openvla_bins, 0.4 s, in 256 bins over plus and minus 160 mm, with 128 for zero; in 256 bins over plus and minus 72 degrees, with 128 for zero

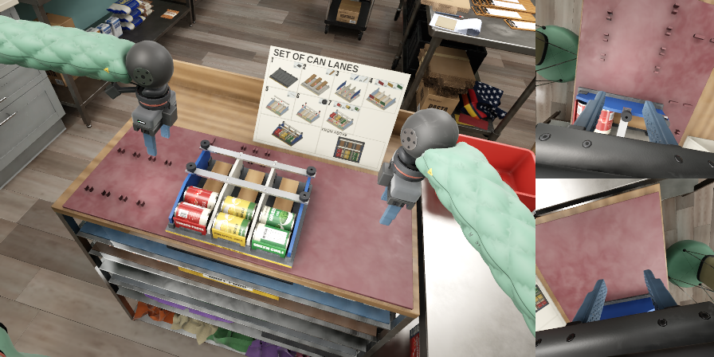R 257 63 717, -7 66 75, -27 71 -65, 56. L -263 -90 802, -17 63 76, 27 -71 65, 56. Camera 756, 7 -66 -75

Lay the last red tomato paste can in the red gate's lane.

128 127 129 128 128 128 130 109 114 128 126 134 122 130
